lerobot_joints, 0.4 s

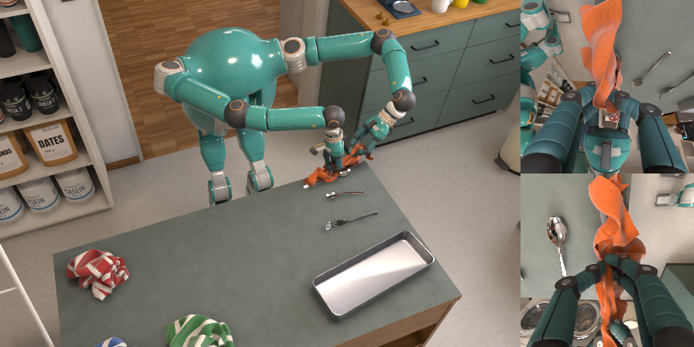R joints 124 -1 -64 40 85 -90 -117, 511 228 910, 4 12 -99, -100 -7 -5, 0, tips 0 -7 146, 12 5 147, -12 3 146. L joints 102 98 -78 94 -39 72 14, 498 303 953, 2 -64 -77, 100 3 -1, 0, tips 0 7 145, 12 -1 147, -12 -2 147. Torso joints 388. Base. Camera 1437 -341 2101, -62 20 -76, 32 95 -1
{"right_j1.pos": 124.2, "right_j2.pos": -0.9, "right_j3.pos": -64.5, "right_j4.pos": 40.3, "right_j5.pos": 84.9, "right_j6.pos": -89.9, "right_j7.pos": -117.2, "right_grip.pos": 0, "right_thumb_x.pos": 0.0, "right_thumb_y.pos": -6.8, "right_thumb_z.pos": 146.2, "right_index_x.pos": 11.5, "right_index_y.pos": 4.5, "right_index_z.pos": 146.6, "right_middle_x.pos": -11.5, "right_middle_y.pos": 3.2, "right_middle_z.pos": 146.0, "left_j1.pos": 102.3, "left_j2.pos": 97.7, "left_j3.pos": -77.7, "left_j4.pos": 94.3, "left_j5.pos": -39.0, "left_j6.pos": 72.1, "left_j7.pos": 14.0, "left_grip.pos": 0, "left_thumb_x.pos": 0.0, "left_thumb_y.pos": 6.7, "left_thumb_z.pos": 144.5, "left_index_x.pos": 11.5, "left_index_y.pos": -1.3, "left_index_z.pos": 146.9, "left_middle_x.pos": -11.5, "left_middle_y.pos": -1.6, "left_middle_z.pos": 147.4, "t1.pos": 387.7, "forward.pos": 0.0, "left.pos": 0.0, "turn_left.pos": 0.0}

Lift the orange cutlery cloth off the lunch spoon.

{"right_j1.pos": 120.3, "right_j2.pos": 6.5, "right_j3.pos": -63.9, "right_j4.pos": 52.9, "right_j5.pos": 82.5, "right_j6.pos": -85.9, "right_j7.pos": -109.8, "right_grip.pos": 0, "right_thumb_x.pos": 0.0, "right_thumb_y.pos": 27.9, "right_thumb_z.pos": 121.1, "right_index_x.pos": 11.5, "right_index_y.pos": -23.2, "right_index_z.pos": 129.7, "right_middle_x.pos": -11.5, "right_middle_y.pos": -20.3, "right_middle_z.pos": 131.5, "left_j1.pos": 104.7, "left_j2.pos": 93.7, "left_j3.pos": -77.0, "left_j4.pos": 92.4, "left_j5.pos": -42.3, "left_j6.pos": 73.8, "left_j7.pos": 17.3, "left_grip.pos": 0, "left_thumb_x.pos": 0.0, "left_thumb_y.pos": -23.5, "left_thumb_z.pos": 123.9, "left_index_x.pos": 11.5, "left_index_y.pos": 24.1, "left_index_z.pos": 130.2, "left_middle_x.pos": -11.5, "left_middle_y.pos": 25.4, "left_middle_z.pos": 130.2, "t1.pos": 387.7, "forward.pos": 0.0, "left.pos": 0.0, "turn_left.pos": 0.0}
